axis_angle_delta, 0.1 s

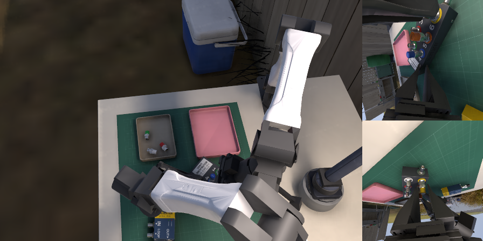R 219 12 877, 47 -15 -87, 30 96 0, 23. L 305 -34 854, -39 -67 -63, 32 55 -77, 15. Camera 364 369 1719, -2 -56 -83, -100 4 0

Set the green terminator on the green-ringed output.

right position: 0.0 0.0 1.1; rotation: 0.92 -0.40 0.01 0.8; gripper: 2.8
left position: 0.0 0.0 0.0; gripper: 1.5
